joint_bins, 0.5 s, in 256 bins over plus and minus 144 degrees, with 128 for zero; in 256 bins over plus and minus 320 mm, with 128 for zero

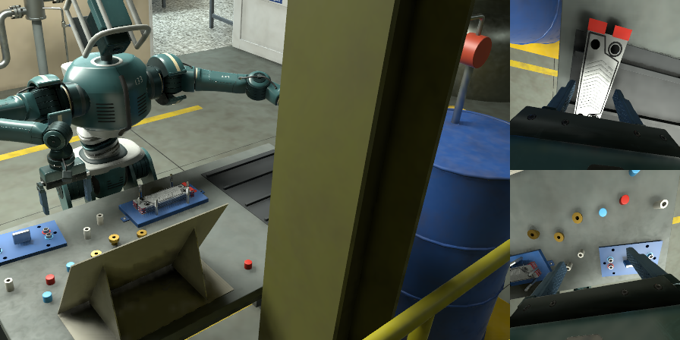R joints 127 72 -122 124 -79 86 -130, 359 -302 170, 1 0 -100, 0 -100 0, 110. L joints 89 55 -115 43 -72 73 -14, 516 566 28, -1 1 -100, 2 -100 -1, 70. Torso joints 410. Base. Camera 1640 -743 1041, -65 57 -50, 63 77 6

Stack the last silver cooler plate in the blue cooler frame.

128 128 128 128 128 128 128 255 127 128 128 127 128 127 128 161 128 128 128 128
